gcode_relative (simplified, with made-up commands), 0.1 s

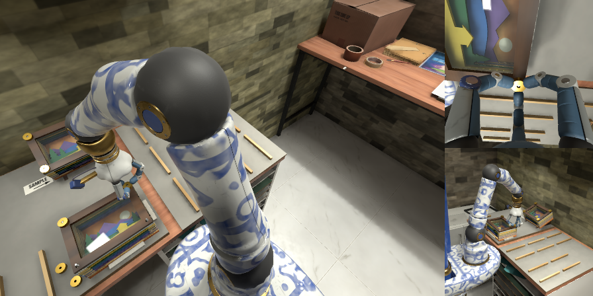R 424 117 101, -1 0 -100, 91 -42 -1, 19, tips 0 -18 132, 15 8 131, -15 8 132. Base. Camera 0 103 663, 50 -40 -77, -63 -78 0

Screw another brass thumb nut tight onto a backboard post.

G91 G1 X0.2 Y0.0 Z0.4 A-0.1 B-0.3 C-11.8 S4.1
